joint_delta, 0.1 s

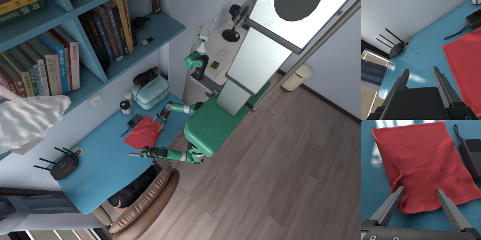R joints -29 33 50 -148 63 -63, 387 147 767, 8 59 -81, 99 -14 0, 79. L joints 39 -16 125 8 -50 -48, 320 428 886, 73 46 -50, 14 -82 -55, 56. Torso joints 269. Base. Camera -55 499 2092, 23 -37 -90, -74 -66 8

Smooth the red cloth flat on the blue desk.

R495489516495506511501 L501499501501500499500 B500500500
